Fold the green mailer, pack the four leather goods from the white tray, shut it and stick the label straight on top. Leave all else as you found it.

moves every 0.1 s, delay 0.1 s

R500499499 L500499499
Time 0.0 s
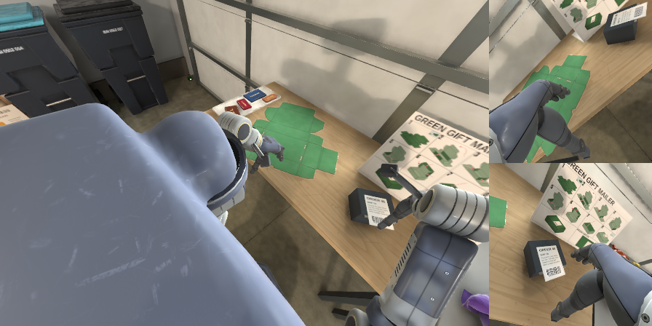C553 R604615294500600500586500550096t515488623i521606624m504606625r487607622l472604602e564620230 L521622342500600500414500450096t515512623i521394624m504394625r487393622l472396602e475633294 E560553

B500502500
B501509502
R499500499 L499500499 B502517503
B503526505
B504534506
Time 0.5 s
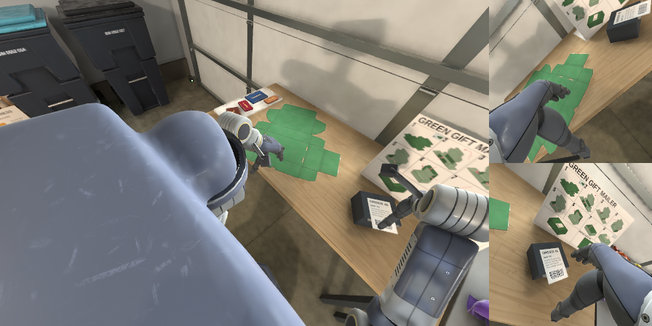C553 R604616295500600500586500550096t515488623i521606624m504606625r487607622l472604602e564620230 L521622342500600500414500450096t515512623i521394624m504394625r487393622l472396602e475633294 E560553

B505541508
B505547509
B506552510
R498499500 B506557510
B506560511
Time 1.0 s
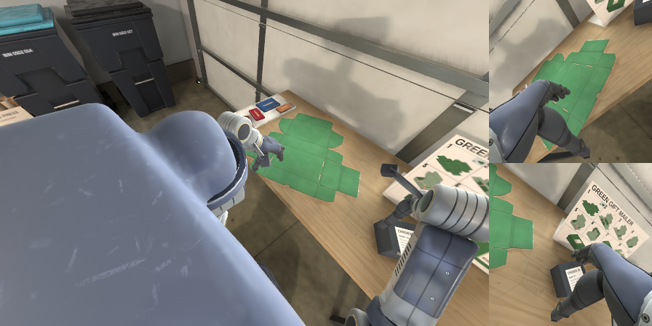C553 R604615294500600500586500550096t515488623i521606624m504606625r487607622l472604602e565620227 L521622342500600500414500450096t515512623i521394624m504394625r487393622l472396602e476633291 E560553

B507563511
B507564512
B507563512
B507562512
B506560511
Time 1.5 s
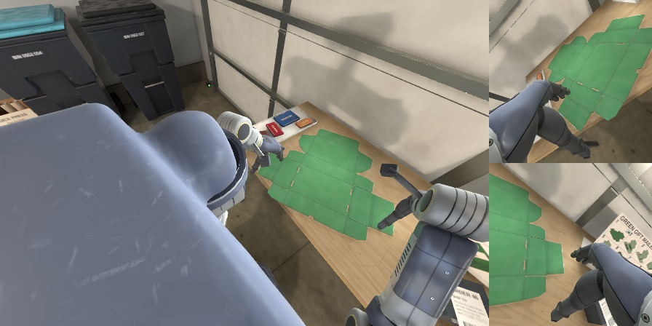C553 R604615294500600500586500550096t515488623i521606624m504606625r487607622l472604602e565620226 L521623342500600500414500450096t515512623i521394624m504394625r487393622l472396602e476633290 E560553

B506556510
B506551509
B505546509
B504539508
B504532506
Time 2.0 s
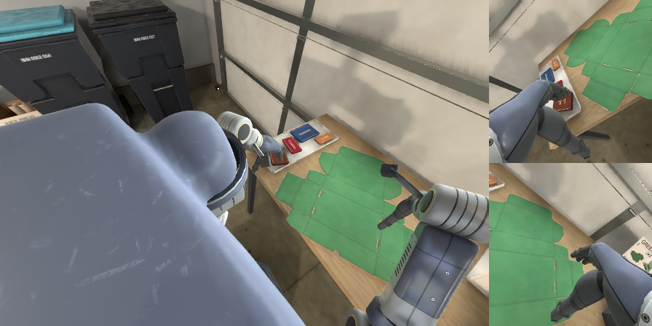C553 R604615294500600500586500550096t515488623i521606624m504606625r487607622l472604602e565620227 L521623341500600500414500450096t515512623i521394624m504394625r487393622l472396602e476633291 E560553

B503524504
B502516503
B501508501
hold
hold
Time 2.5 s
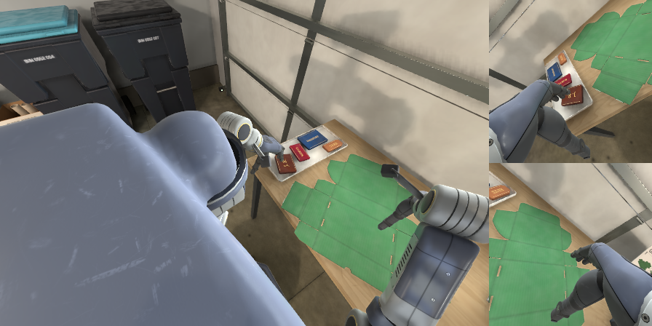C553 R605615294500600500586500550096t515488623i521606624m504606625r487607622l472604602e564620229 L521622341500600500414500450096t515512623i521394624m504394625r487393622l472396602e475633293 E560553

hold
hold
hold
hold
hold
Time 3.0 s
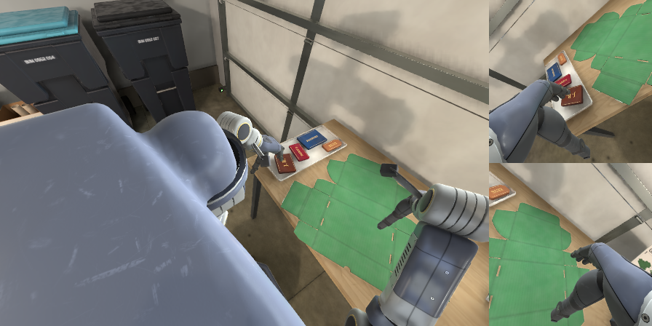C553 R604615294500600500586500550096t515488623i521606624m504606625r487607622l472604602e564620230 L521623342500600500414500450096t515512623i521394624m504394625r487393622l472396602e475633294 E560553

hold
E496500
E479498
E450496
E416494
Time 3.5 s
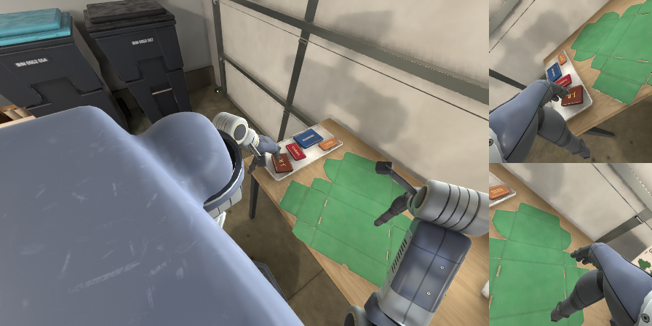C553 R601616299500600500584500554096t515488623i521606624m504606625r487607622l472604602e564620233 L516623343500600500416500446096t515512623i521394624m504394625r487393622l472396602e472633292 E557553

E387492
E368490
E361489
E368490
E387491
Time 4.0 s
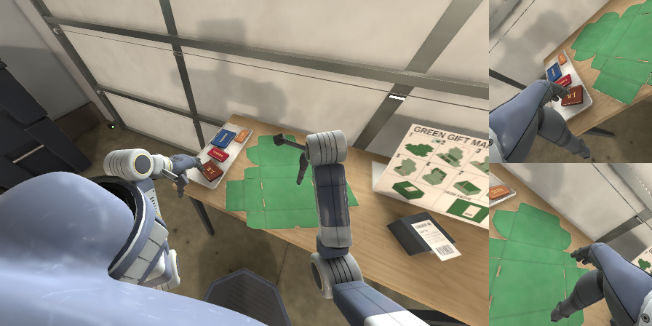C550 R543616345500600500535500594096t515488623i521606624m504606625r487607622l472604602e552621270 L448623329500600500465500406096t515512623i521394624m504394625r487393622l472396602e443634263 E521550

E418494
E453497
hold
hold
hold
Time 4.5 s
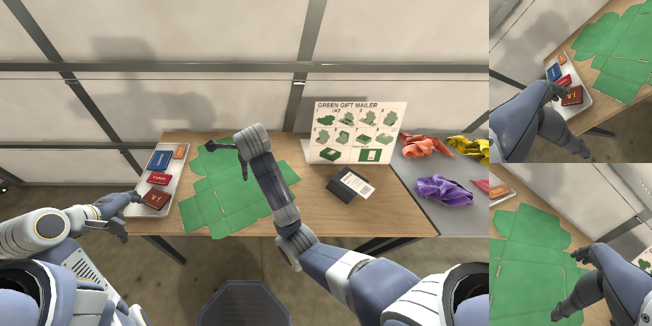C549 R501617352500600500500500600096t515488623i521606624m504606625r487607622l472604602e536622285 L418624304500600500500500400096t515512623i521394624m504394625r487393622l472396602e437635240 E500549

hold
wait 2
R501501499 L501501499
R501506499e500507500 L501506499e499507500
R501514499e500515501 L501514499e497515500
R501520499e500520500 L501520499e499521500
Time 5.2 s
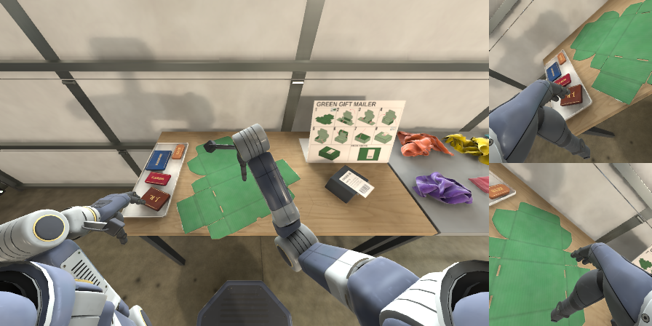C549 R501617352500600500500500600096t515488623i521606624m504606625r487607622l472604602e536621285 L418624304500600500501500400096t515512623i521394624m504394625r487393622l472396602e437634240 E500549

R500521499e500521500 L500521499e501521500
R500518499e499520501 L500518499e497520500
R501511499e499513502 L501511499e495514500
hold
hold
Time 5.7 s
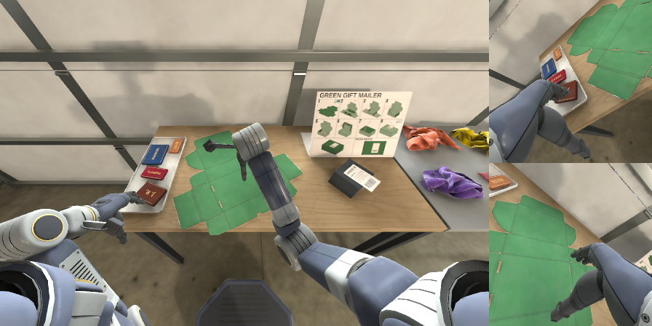C549 R501616352500600500500500600096t515488623i521606624m504606625r487607622l472604602e536621286 L418623304500600500500500400096t515512623i521394624m504394625r487393622l472396602e436634240 E500549

hold
L501500499
hold
Lt504498501i500498499
Lt530479502i501490496m500493499r500498499
Lt555449491i503474485m500482496r499488496l498497498
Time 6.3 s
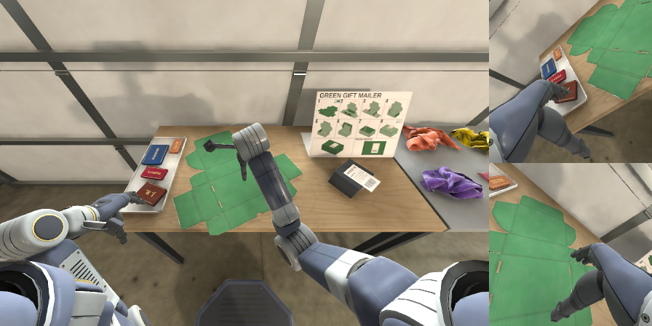C549 R501617352500600500500500600096t515488623i521606624m504606625r487607622l472604602e536622286 L418624304500600500500500400096t516512623i521394624m504394625r487393622l472396602e436635240 E500549

Lt555422471i505467477m500468489r497480491l494491493
Lt521411454i505472477m500463480r496468480l490485487
Lt490432460i503482483m500476485r496476482l490483483
Lt479463478i501492491m501489491l493489488
Lt485486493m501494494r499494493l497494493
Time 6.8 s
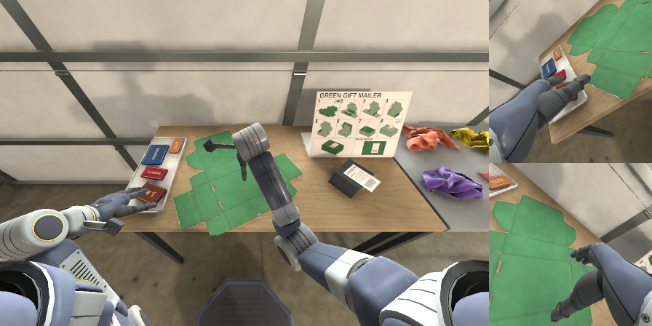C549 R501617352500600500500500600096t515488623i521606624m504606625r487607622l472604602e536622286 L418624304500600500500500400041t574412583i526360602m504353608r484361604l463384593e436635240 E500549

Lt491494498i500499499l499496495
Lt494497500i500499499m500497497l499497497
L501499503501502501500t496498499
L503499510501506502500i500499498l499498497
L505499517502511502500l500498497e478495498
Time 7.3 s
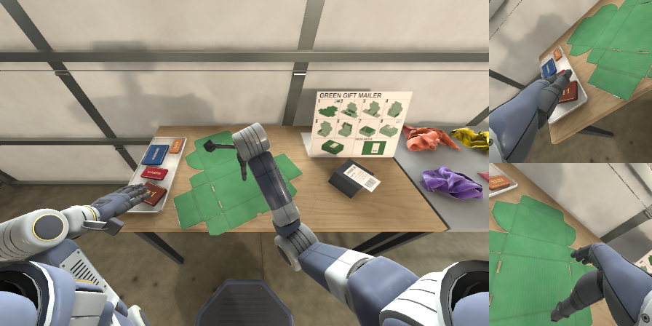C549 R501617352500600500500500600096t515488623i521606624m504606625r487607622l472604602e536622286 L418624305500600500499500400030t556397576i526358599m505347602r482355597l460378586e436635240 E500549

L508499523503514503500l500499499e470492497
L512501527502516503500i500499499e465489498
L516504528502518503500i500499499l500501501e461485500
L518508527501519502500e458481501
L520513523499519501500i500499498e457477502
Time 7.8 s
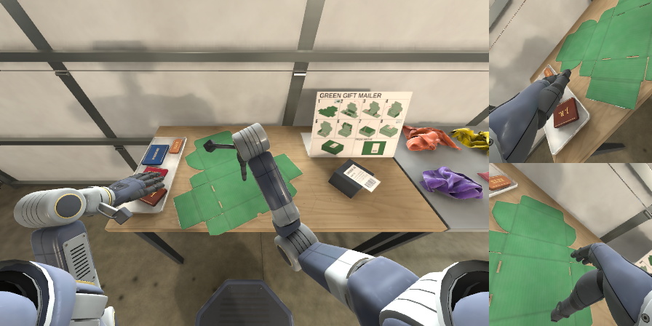C549 R501617352500600500500500600096t515488623i521606624m504606625r487607622l472604602e536622286 L423624318495600504472502404029t555396575i526359600m505347602r482355597l460377585e419629239 E500549

L519518519497517501500i501498497e459473504
L516521513495515500500e461471505
L511522508494511500500e465470505
L506522505495508500500e470471505
L502520502495506500500e476474504
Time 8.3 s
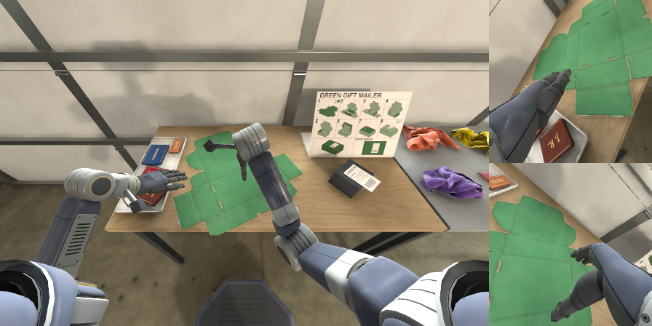C549 R501617352500600500500500600096t515488623i521606624m504606625r487607622l472604602e536622285 L431635327494600497445494417030t555396575i527357597m505347602r482355597l460377585e397614242 E500549

L499516500496503500500e483479504
L499511500497501500500e488485503
L499506499e494491503
hold
hold
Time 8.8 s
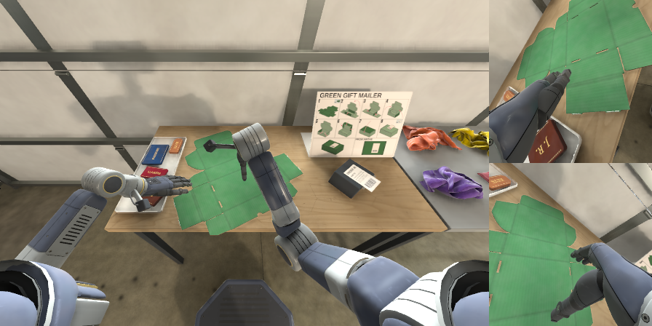C549 R501617352500600500500500600096t515488623i521606624m504606625r487607622l472604602e536622285 L431643328493599491440488421030t555396575i527357597m505347602r482355597l460377585e388604243 E500549

L501499499
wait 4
L502499498
hold
hold
hold
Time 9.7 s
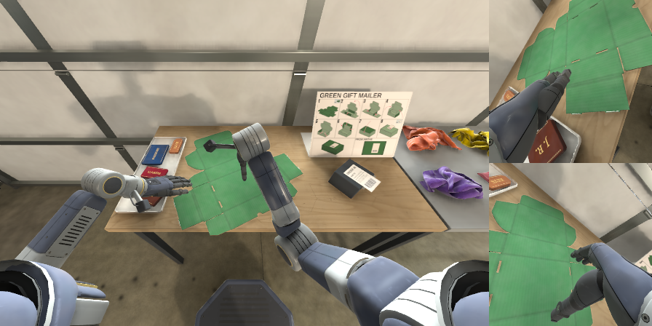C549 R501617352500600500500500600096t515488623i521606624m504606625r487607622l472604602e536622285 L431643328493599491440489420030t555396575i527357597m505347602r482355597l460377585e388604243 E500549

Rt507504501i500503499m500501500
Rt537527501i501509496m500509499r500504499
Rt558557487i503525486m500522495r499513495l497504497
Rt551582467i505530479m500539482r496528485l494509493
Rt511588453i505530475m500535479r496531480l490516486
Rt486562464i503516485m501522484r496522484l491516485
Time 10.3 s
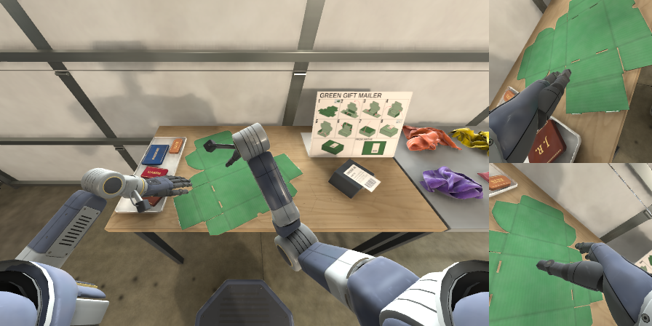C549 R501617352500600500500500600065t580555603i525631610m504638615r485628612l468608600e536622285 L431643328493599491440489420030t555396575i527357597m505347602r482355597l460377585e388604243 E500549

Ri501508491m501509491r498511489l493513487
Rt487510496r499504495l497505494
Rt492505498i500502497l499503496
R500500499500499500500
R499500501500497499500
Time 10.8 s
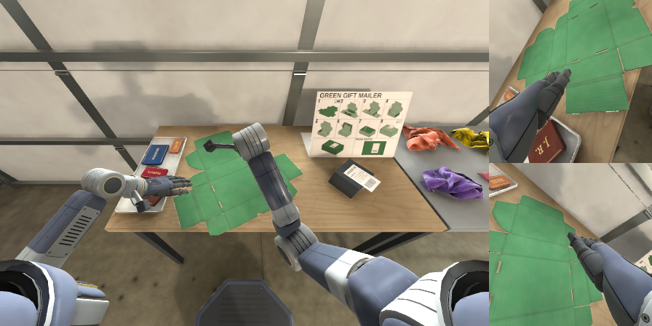C549 R501617352500600500499500600030t558602575i526640601m505653602r482644598l460623586e536622285 L431643328493599491440489420030t555396575i527357597m505347602r482355597l460377585e388604243 E500549

R498501505500493498500t498501499e505497506
R496501508499489498500e510495511
R496503511499485497500e513493514
R497505514499481496500e517492516
R499507516498478496500e521490518
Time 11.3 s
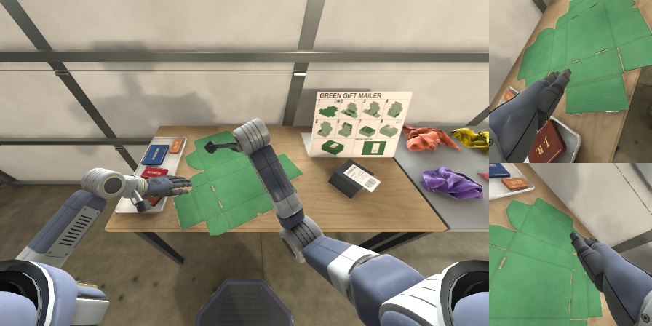C549 R499618357506600499479502598028t555604574i526641601m505653602r482644598l460623585e540620290 L431643328493599491440489420030t555396575i527357597m505347602r482355597l460377585e388604243 E500549

R503509517498476495500e525488519
R509512518497476495500e530486518
R516515519496477496500e535485517
R524518519496478498500e539484514 L501499499
R533520518496480499500e542483511
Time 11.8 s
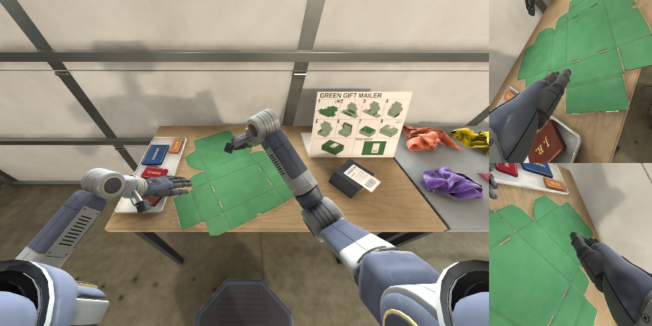C549 R503625367516599497440512579028t555604574i526641601m505653602r482644598l460623585e554612300 L431643327493599491440489420030t555396575i527357597m505347602r482355597l460377585e388604243 E500549

R541520517496484500500e544482507
R547520516496488502500e544482503
R552519514496491503500e542482500
R555517512497494504500e539483496
R555515510498497504500e535483494
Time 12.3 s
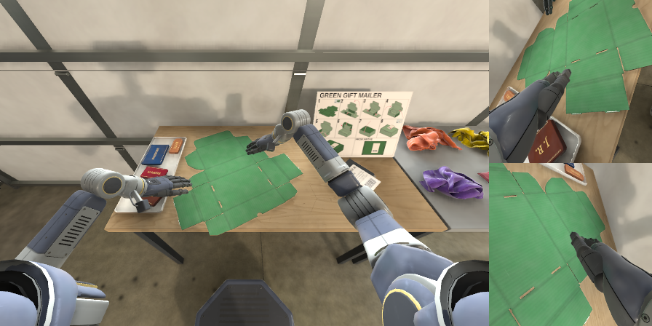C549 R527636376516599494422516560028t555604574i526641601m505653602r482645598l460623585e578603303 L431643327493599491440489420030t555396575i527357597m505347602r482355597l460377585e388604243 E500549

R552512508499499504500e531484493
R546509505500501503500e526487492
R539507503501502502500e520490493
R529504502501501502500e514492495
R517502501e507495498
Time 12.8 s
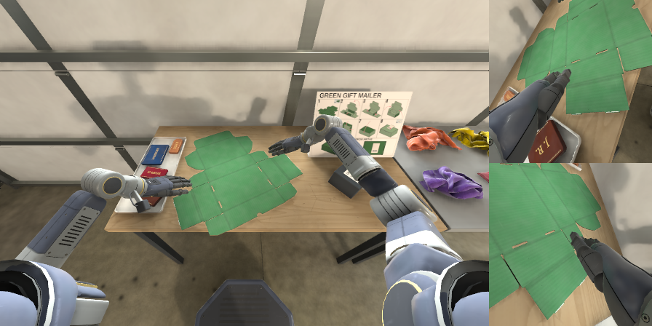C549 R552643380510599493421512560028t555604574i526641600m505653602r482645598l460623585e594595298 L431643327493599491440489420030t555396575i527357597m505347602r482355597l460377585e388604243 E500549

R507501499500501500500
hold
R500499499
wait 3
R500499498
hold
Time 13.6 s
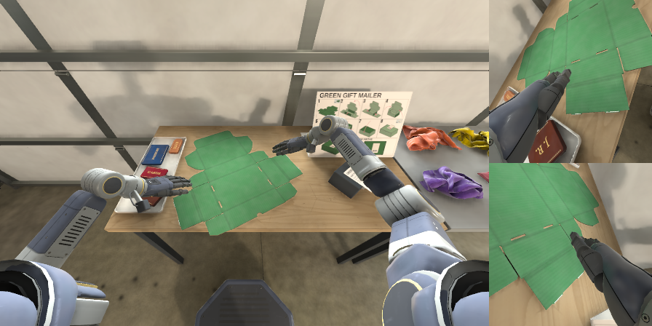C549 R555643380509599493421512560028t555604574i526641600m505653602r482645598l460623585e596594297 L431643327493599491440489420030t555396575i527357597m505347602r482355597l460377585e388604243 E500549

R500499498
hold
hold
R499508499 L497507499500501500500
R497516499 L495516498
R496520499 L494520498
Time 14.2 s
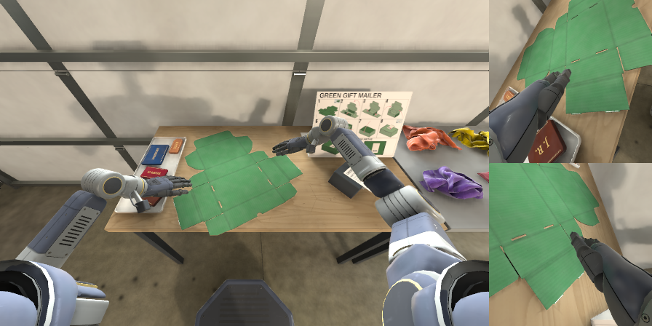C549 R555644380509599493421512560028t555604574i526641600m505653602r482645598l460623585e596595297 L430644327493599491440489421030t555396575i527357597m505347602r482355597l460377585e388604242 E500549

R496520499 L494520499500500501500
R498519499 L497518499
R499515499 L499515499
R500514499 L499514499
R500512499 L500513499
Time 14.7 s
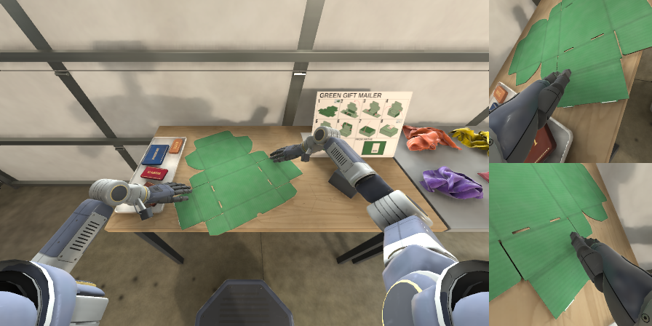C549 R554655380510599493421512560028t555604574i526641600m505653602r482645598l460623585e593599297 L428654327492599490440488421030t555396575i527357597m505347602r482355597l460377585e391608240 E500549

R501507499m500499502 L500508499
R501505498499500500500m499499502
Ri501501497m499499502 L501503500
hold
R500503498i501501497 Li499500500m500503503
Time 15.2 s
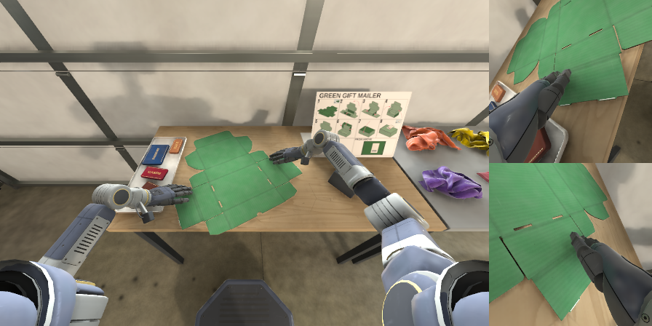C549 R553657381507600494421509560030t555604574i526643598m505655600r482645598l460623585e592601297 L428657328493599492440490421031t555396575i527356596m505345600r482355597l460377585e392610239 E500549

R500502491i501501497m499498503 L501501499
R500500483498502498500i501501496e511503489 L502500498498501501500m500504504
R503500474498504498500i502501496m501496504e515506481 L501500496498502501500i500501501
R506500469499504499500m502496505e516510475 L499500495498504501500m500503504
R507500467499504499500i501500500 L498500494498505501500i501500500
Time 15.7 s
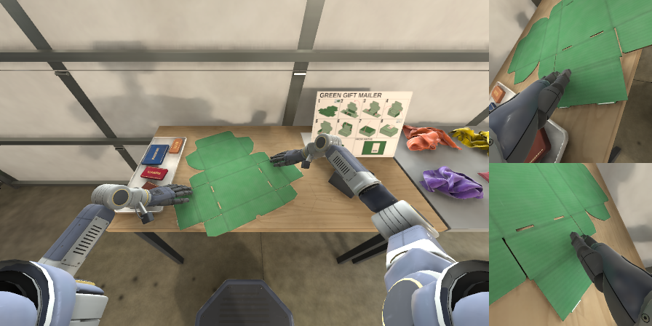C549 R554657374508599494423510563031t555604574i527643596m503656599r482645598l460623585e597603290 L428657327494600493439490421030t555396575i526356597m503346600r482355597l460377585e392610238 E500549

R507501466498505499500i499499503m502497503 L497500493498506501500m502504505
R507501467498504499500m502495505 L497500492498506501500m503505506
R508501468499503499500i499500501 L498501492498505501500
R508501468499502499500m502495505 L499501491499504501500m503505506
R508501469498501499500 L500501490499503501500m503506506
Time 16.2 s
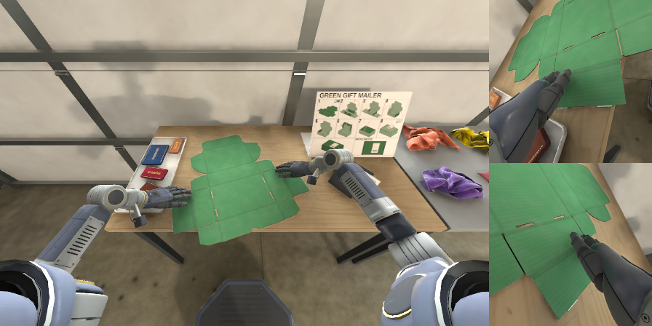C549 R558657358507600494428510569030t555604574i527643597m504655600r482645598l460623585e603611274 L427657324493599492432489427031t555396575i527356597m503345600r482355597l460377585e391608237 E500549

R508501469m502496505e505505475 L501501490498502501500m504506506
R508501469m502495505e505504474 L503501490m504506506
R508501469 L503501490m504506507
R508501469m502495506 L504501489
R507501469m501496505 L504501489
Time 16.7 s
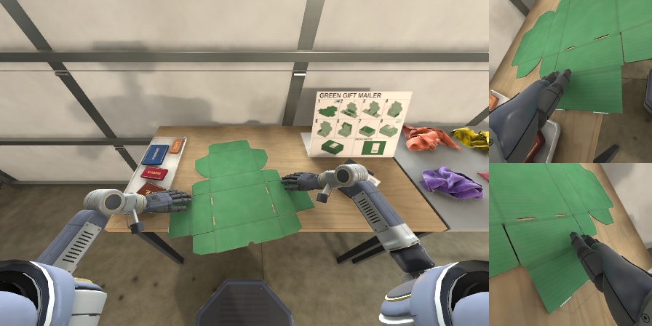C549 R562657342507599493429510570030t555604574i527644597m505654601r482645598l460623585e604615258 L427657320492599493431490429030t555396575i527356597m504346601r482355597l460377585e392608233 E500549

R507501470 L504501489e498496496
R506501469m501495506 L504501490m504506507
R505501469m501494506 L504501490
R505501469m501494507e497501471 L504502490
R506501469e498499471 L504502491
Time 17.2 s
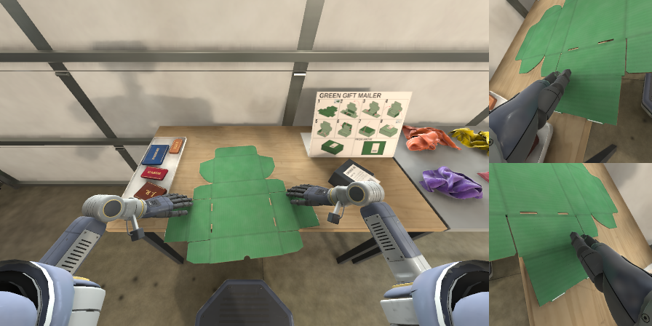C549 R565657327507600493429510570030t555604574i527644597m504654601r482645598l460623585e601619241 L429657316492599493431490429030t555396575i527356597m504346602r482355597l460377585e392608229 E500549

R505501471e498497474 L504502492
R504501475m502494506e503492478 L503502493m505507506
R503502484m502495506e506492488
Rm502495506 Lm505506506
Lm504506506
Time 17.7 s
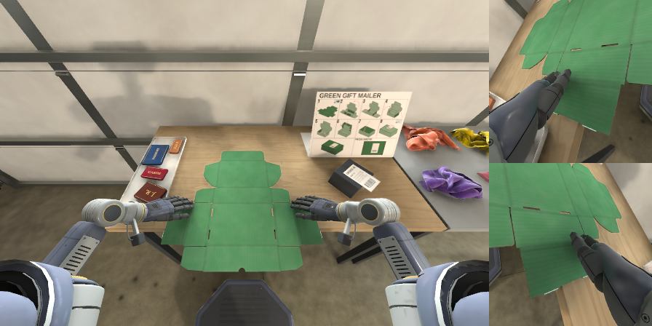C549 R567657315507600493429510570030t555604574i527644597m504654602r482645598l460623585e601617228 L431657314493599493431490428030t555396575i527356597m504347602r482355597l460377585e393608227 E500549

Rm503495505 Lm504507507
R500500497m503494506 L500500497
R500492497m503495505 L500492497
R498483497498500500500m503494505 L500485499499502501500m504507507
R486481496498503505500m500498501 L497485509502504497500m501505505
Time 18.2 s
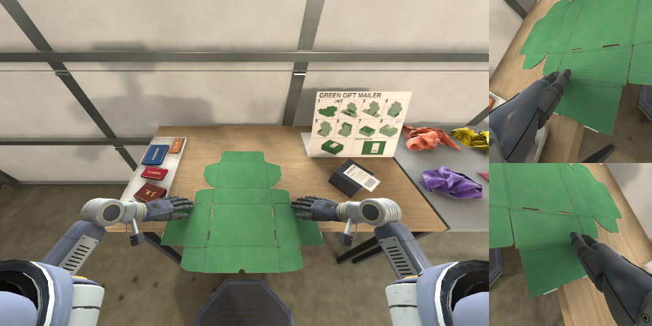C549 R567655314508599493429511570029t555604574i527644597m506651605r482645598l460623585e601616229 L431655313492599492431489429028t555396575i527356597m507350605r482355597l460377585e393607227 E500549

R472484495497505510500m498503496 L493490518505506493500m497496497
R462489494497506513500m498504496e494505500 L490498525507508491500m496494495
R457493493497507515500m499504496e504496497 L490504529508508490500m497494494
R455495493497508516500m499502499e512489498 L491507531509508489500
R455495492497508516500m500501499e514487500 L492508532509508489500
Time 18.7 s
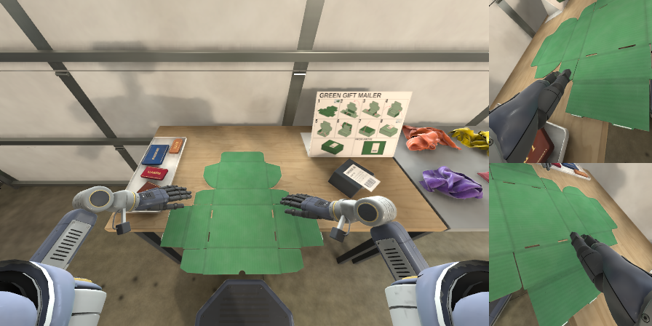C549 R551648311488599488435501576029t555604574i527644597m505652603r482645598l460623585e601617229 L428652324505600502422505437029t555396575i527356597m505348604r482355597l460377585e392608234 E500549

R455494492497508516500e513488503 L494509532509508489500
R454494493496508516500e511491507 L496512531508508490500
R453493493496508516500e509494511 L499516525505506494500
R453492494497508516500e506497513 L502519519503503497500
R454492494497509516500e501503513 L504518513
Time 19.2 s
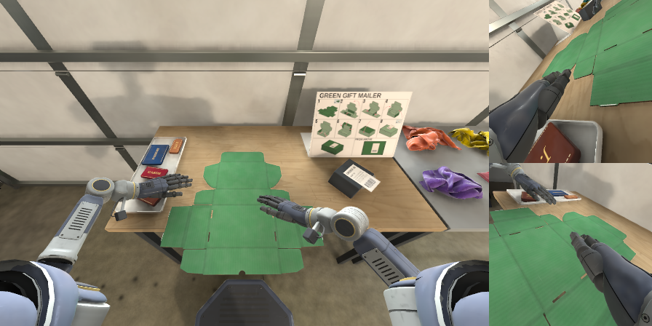C549 R524645307458589485449490585030t555604574i527644597m505653602r482645598l460623585e608612232 L425659341524596513417528451030t555396575i527356597m505347602r482355597l460377585e394612249 E500549

R455492493497508516500e495509512 L504515508
R460492494498507514500e491511510 L503509504
R469493496498506511500e490510507 L501503501
R483496497499503506500e493506504
hold
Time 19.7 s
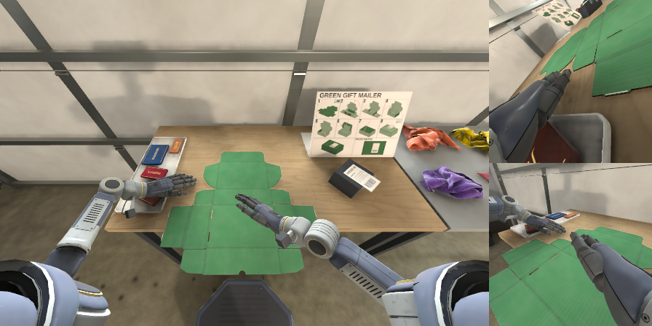C549 R500640305434574488465483592030t555604574i527644597m505653602r482645597l460623585e605615238 L427665346526596514417529452030t555396575i527356597m505347602r482355597l460377585e396613254 E500549

hold
R501500500 L501499499
hold
Rt511492505i500495506m500498503r500499502
Rt523467520i499489512m500488511r501481514l500493507
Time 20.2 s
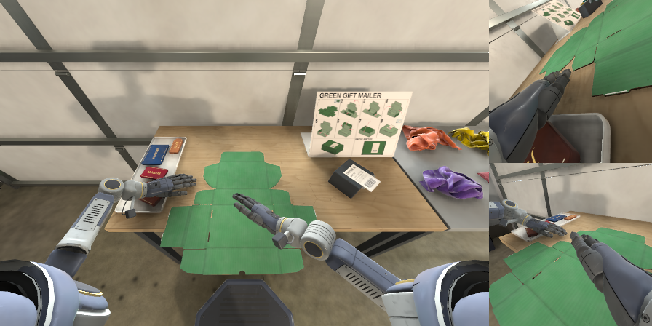C549 R499640305433573489465482592030t555604574i527644597m505653602r482645598l460623585e604616239 L427665346525596514417529452030t555396575i527356597m505347602r482355597l460377585e396613254 E500549

Rt514437539i498474522m501471520r504429520l506457520
Rt480415544i498472520m502464519r507402486l515424501
Rt442414530m501467512r506422452l516427470
Rt449443512i499485507l505459458
Rt466470499m500491501l505490472
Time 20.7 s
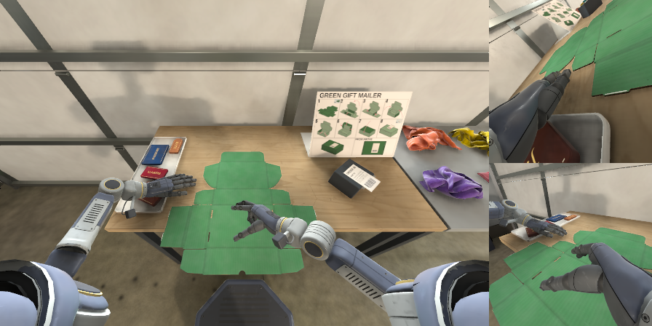C549 R499640305433573489465482592091t538506626i524612622m506611625r490542580l473541579e604616239 L427665346525596514417529452030t555396575i527356597m505347602r482355597l460377585e396613254 E500549

Rr500499494l504500490
Rt493496499r500500498l502500496
hold
Re508493509
Re515487519
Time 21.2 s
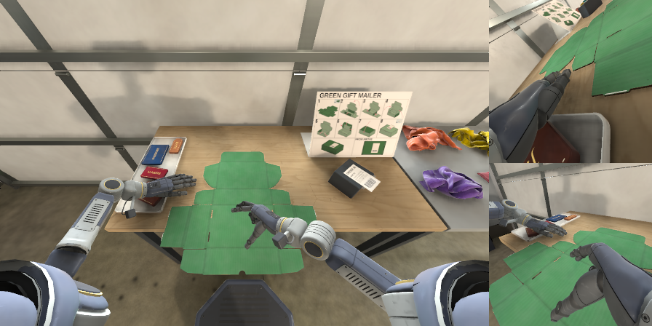C549 R499640305433573489465482592096t515488623i524606624m506606625r490541566l478539560e604616239 L427665346525596514417529452030t555396575i527356597m505347602r482355597l460377585e396613254 E500549

R501500499e516485522
Re514485521
Re512485520
hold
Re503497505
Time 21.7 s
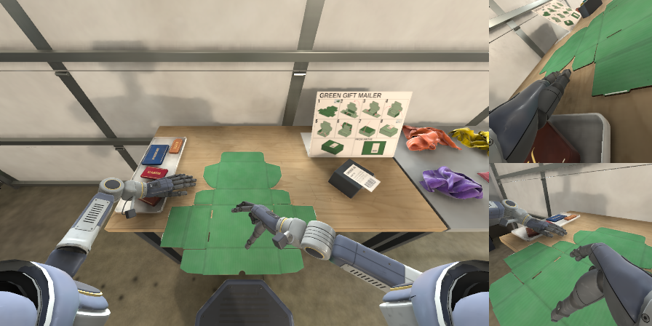C549 R499640305433573489465482592096t515488623i524606624m506606625r490541566l478539560e612608249 L427665346525596514417529452030t555396575i527356597m505347602r482355597l460377585e396613254 E500549

hold
hold
hold
R500508499501500501500
R500517498502500501500
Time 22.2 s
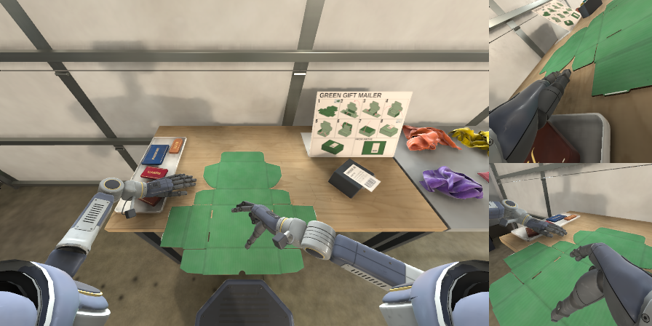C549 R499640305433573489465482592096t515488623i524606624m506606625r490541566l478539560e613607251 L427665346525596514417529452030t555396575i527356597m505347602r482355597l460377585e396613254 E500549

R501518498503500501500
R501515498504500501500
R501512498505500502500
R501509498506500502500
R501507497507500503500
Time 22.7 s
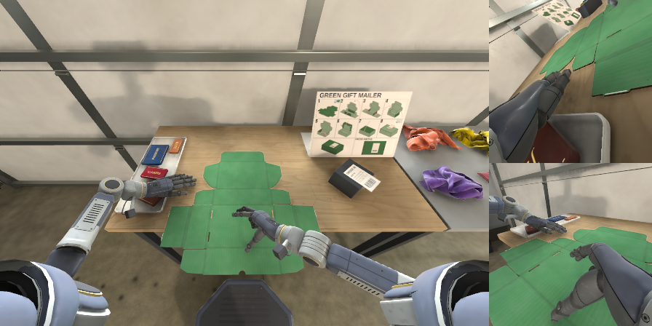C549 R499648304431572494466474590096t515488623i524606624m506606625r490541566l478539560e611609246 L427665346525596514417529452030t555396575i527356597m505347602r482355597l460377585e396613254 E500549

R501505496508500503500
R501504497506500502500
Rt500499500
hold
hold
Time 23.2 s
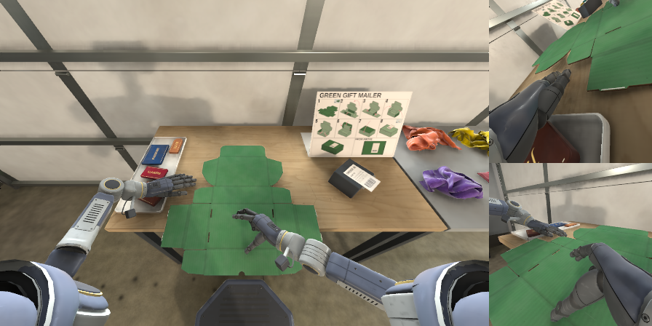C549 R499650304428569501467465588096t516488623i524606624m506606625r490541566l478539560e610611241 L427665346525596514417529452030t555396575i527356597m505347602r482355597l460377585e396613254 E500549

Rt499500500
hold
Rt498500500
hold
L504500502501501500500
L513501508501503499500
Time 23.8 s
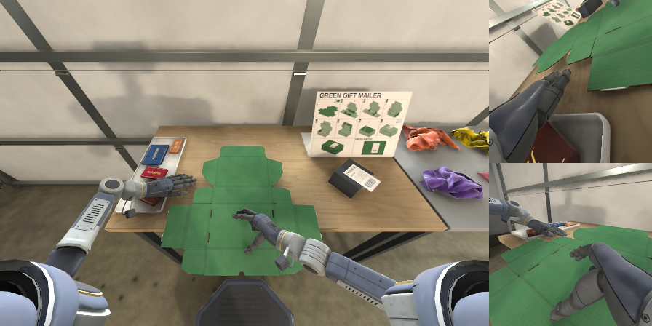C549 R499650304428569500467465588096t516488623i524606624m506606625r490541566l478539560e610611241 L427665346525596515417529452030t555396575i527356597m505347602r482355597l460377585e396613254 E500549

Rt498500500 L522501514501506498500
L527502517501507497500
L529502519501508497500
L530502519501508497500t499499500
L531501517502507498500e510495529
